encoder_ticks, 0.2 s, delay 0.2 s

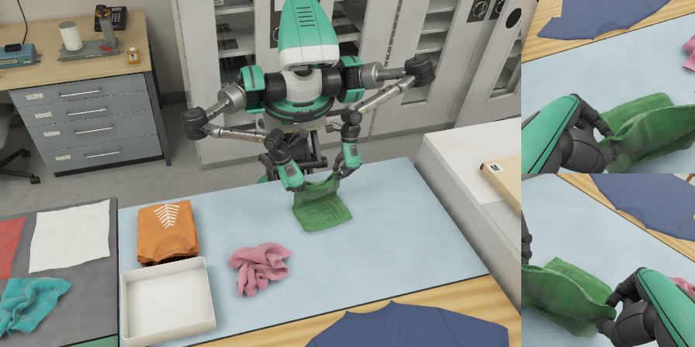R joints 104 55 -80 111 89 -71 48, 508 -105 954, -28 23 -93, 94 27 -21, 0, tips 16 38 124, 17 57 124, 7 45 63, -10 42 56, -22 42 51. L joints 141 40 -118 122 88 -62 105, 477 42 953, -12 -35 -93, -93 -28 22, 0, tips 16 -37 124, 16 -57 124, 7 -45 63, -10 -43 56, -22 -42 51. Torso joints 174. Base. Camera 1510 -416 2077, -69 12 -71, 17 98 -1
3230,2676,1136,3309,3063,1236,2597,0,16,38,124,17,57,124,7,45,63,-10,42,56,-22,42,51,3655,2505,711,3431,3044,1344,3247,0,16,-37,124,16,-57,124,7,-45,63,-10,-43,56,-22,-42,51,174,0,0,2048

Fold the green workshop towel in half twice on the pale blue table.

3244,2707,1161,3350,3064,1237,2604,0,16,49,120,18,46,120,7,45,63,-10,42,56,-22,41,51,3689,2508,732,3460,3038,1314,3271,0,16,-49,120,18,-46,120,7,-45,63,-10,-42,56,-22,-42,51,174,0,0,2048
